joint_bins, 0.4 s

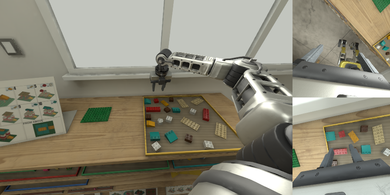R joints 95 64 -92 90 -101 83 -128, 519 -400 153, 26 -12 -96, -44 -90 0, 48. L joints -12 141 44 101 144 -97 41, 338 221 397, 0 0 -100, 0 -100 0, 110. Torso joints 388. Base. Head -33 35. Camera 114 -48 459, 69 -45 -57, -54 -84 0

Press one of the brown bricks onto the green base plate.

105 151 122 116 103 90 135 112 128 128 128 128 128 128 128 255 128 128 128 128 128 128
